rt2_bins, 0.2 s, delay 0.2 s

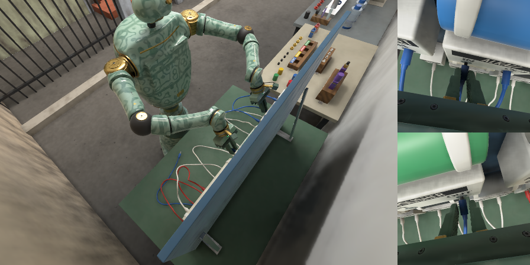R 613 -132 1045, 52 1 -85, 0 -100 -2, 21. L 608 168 1047, 50 0 -87, 0 -100 0, 13. Base. Camera 767 -500 1859, -36 36 -86, 77 64 -6

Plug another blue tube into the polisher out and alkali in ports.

0 128 128 128 127 128 128 207 128 128 128 128 128 128 255 128 128 128
